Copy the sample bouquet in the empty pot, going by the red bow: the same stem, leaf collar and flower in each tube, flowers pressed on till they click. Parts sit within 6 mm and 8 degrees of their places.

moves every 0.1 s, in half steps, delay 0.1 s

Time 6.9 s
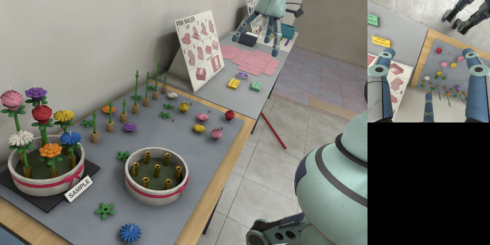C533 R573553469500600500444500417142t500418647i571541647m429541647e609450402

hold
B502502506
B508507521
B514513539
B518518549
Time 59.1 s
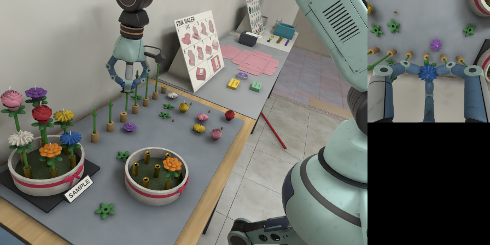C533 R477588420499600501425500433034t500473632i521513632m480513632e553486396

R565478418499490498500
R564482416500490500500i493498497
R566486415499490498500
R567488417499490498500
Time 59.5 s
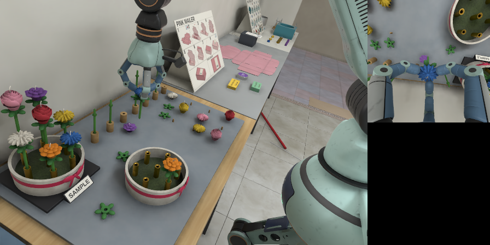C533 R491584402499600501431500428034t500473632i520513633m480513633e565473388

R566488415497490499500
R568488414497492499500
R566492415499492498500
R563496419499490498500
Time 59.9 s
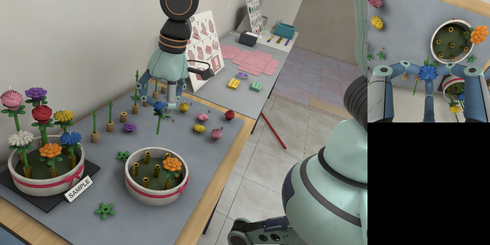C533 R507581383499600501436500423034t500473632i520513633m480513633e577465381

R556506427499490498500
R546514442499494498500
R529520462499496498500
R516522478
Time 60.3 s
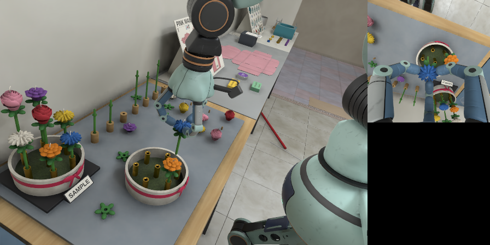C533 R518583369499600501441500420034t500473632i520513633m480513633e582463378

R505514493
hold
hold
R500500500
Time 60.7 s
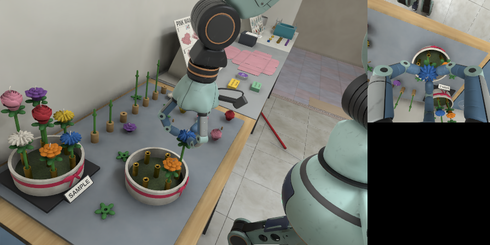C533 R519585367500600501441500419034t500473632i520513633m480513633e581463377

hold
R502504499498500501500
R502510499497500504500
R503512501496500505500
R501510502
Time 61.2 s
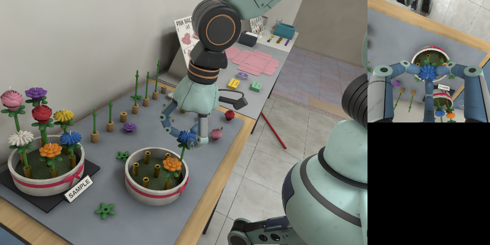C533 R520587367498600499441498419034t500473632i520513633m480513633e581463378

R500510500
R499512498
R500510500
R502510499
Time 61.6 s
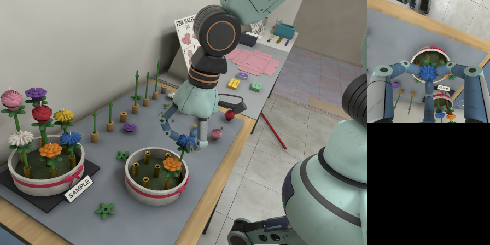C533 R519589367498600498441497419034t500473632i520513633m480513633e579464378

R502512499
R500512500
R501510502
R501510502
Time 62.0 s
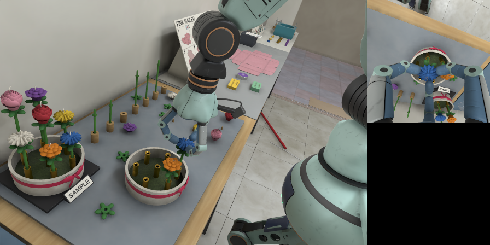C533 R520592367498600498441497419034t500473632i520513633m480513633e578465378

R501512502
R500512500
R500510500
R502510499
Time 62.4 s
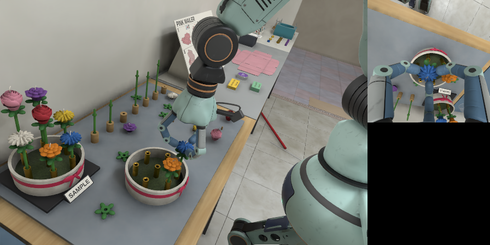C533 R520594367498600498441497419034t500473632i520513633m480513633e576466378

R502512499
R500512500
R501510502t500502499i495498498m505498498
R501506502t500501500i499499500m501499500
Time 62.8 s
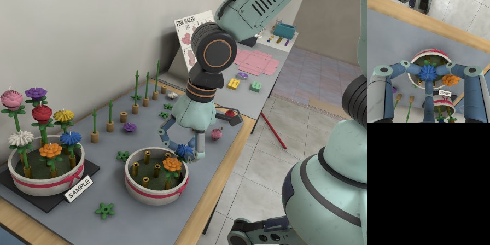C533 R520597367498600498441497419034t500473633i520513633m480513633e574467377

Rt500499500i501501500m499501500
Rt500496500i503502500m497502500
Rt500494500i506504500m494504500
Rt500494501i508504501m490504501
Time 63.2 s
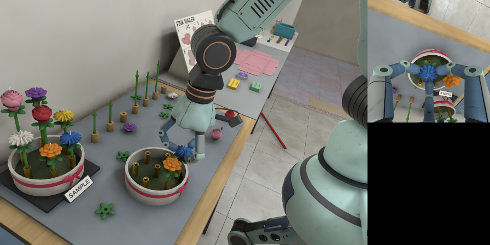C533 R520597367498600498441497419037t500471633i522514633m479514632e574467377

Rt500497501i506502501
Rm496501501
hold
hold
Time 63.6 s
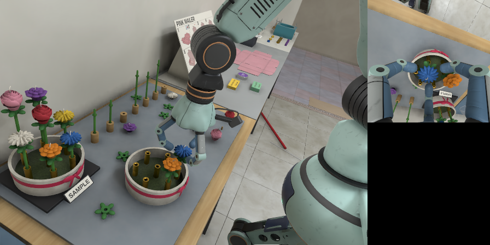C533 R520597367498600498441497419050t500467634i528516634m471517633e574467377

R496482502
R488464504500504500500
R474464511500510500500
R460478519500516500500t500501499m501499500
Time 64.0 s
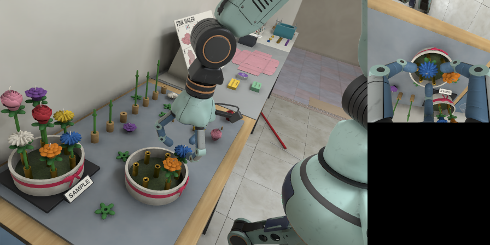C533 R518592368497600498439497421050t500467634i528516634m471517634e577465378

R438500528501524497500t500503499i497498499m504497499
R421520535501532497500t500501500i499500500m501499500
R416536538502534499500t500503499i496498498m504498498
R418544537502532499500t500499500i500500499m499501499
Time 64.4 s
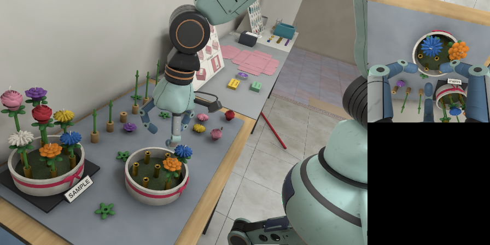C533 R504594375499600499424498434046t500469633i527516633m473515633e565473380

R421554535502532499500
R427560532500530500500t500499500
R443562528501524502500
R460558519501516502500
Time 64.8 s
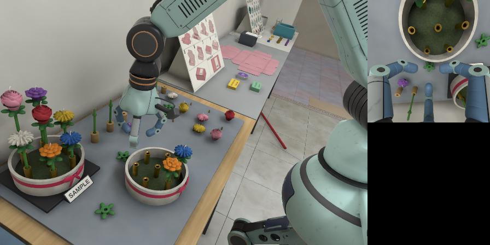C533 R487605382501600499411500454047t500468633i527516632m472516632e550487382

R480546509501508502500
R493532504501504502500
R498516501
hold
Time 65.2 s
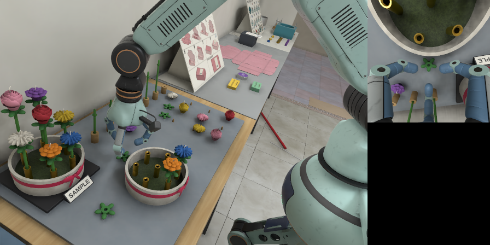C533 R483614384500600500409500459047t500468633i527516632m472516632e545492383

hold
R500520500
R500538500
R500536500
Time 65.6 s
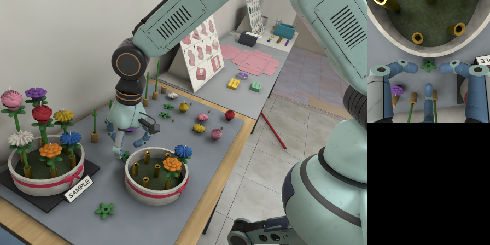C533 R483618384500600500409500459047t500468633i527516632m472516632e543495383

R500522500
R500516500
R500514500t500504500i496498500m504497500
R500510500
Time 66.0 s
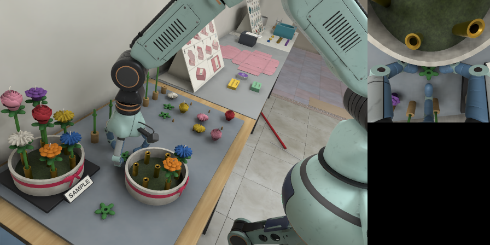C533 R483623384500600500409500459047t500469633i527516632m472516632e541497383

R500506500i496498500
Rt500506500i496498500m504498500
Ri496497500m504498500
Ri496497500m504498500
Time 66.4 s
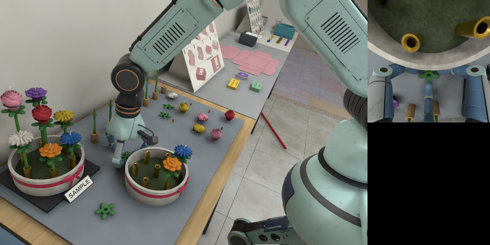C533 R483624384500600500409500459036t500474633i522513632m477513632e541498383

Rt500503500i496497500m504498500
Rt500499499i499499499m502499499
Rt500502498i496498497m504498497
Rt500503497i495497496m505497496
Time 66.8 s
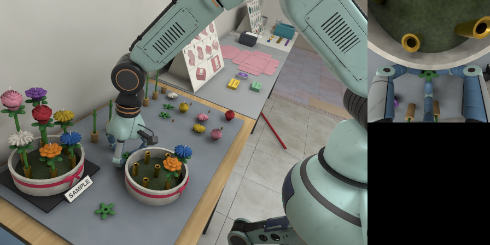C533 R482624384500600500409500459031t500476633i520511633m479512633e541498383

Rt500502498i497498498m503498498
Rt500503499i496498498m504498499
Ri496498499
hold
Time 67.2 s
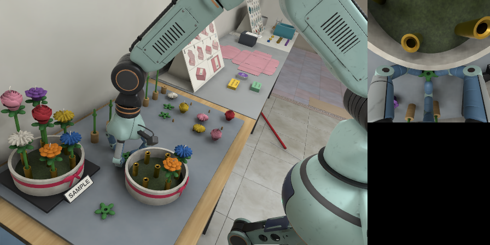C533 R482624384500600500409500459028t500477631i519511631m481511631e541498383

R500494500
R500478500
R500458500
R496436502500498500500
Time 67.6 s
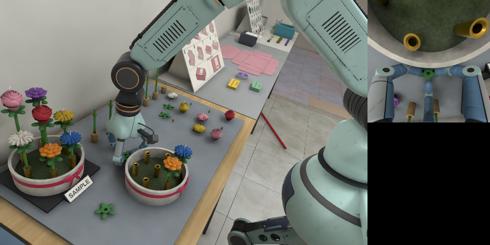C533 R483621384500600500409500459028t500477632i518511632m482511631e543495383

R488420504
R478412509500496500500
R468414517499492498500
R456424523499490498500i495497497
